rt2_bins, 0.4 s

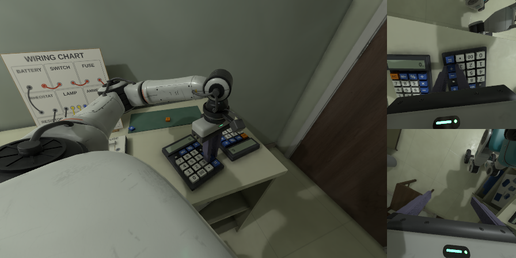R 300 -410 325, 0 0 -100, 0 100 0, 128. L 384 266 42, 0 0 -100, -100 7 0, 24. Base. Head 49 40. Camera 126 64 436, 51 57 -64, 75 -66 0

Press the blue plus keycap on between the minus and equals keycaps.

0 128 128 128 128 128 128 0 128 128 127 128 128 128 177 128 128 128 128 128
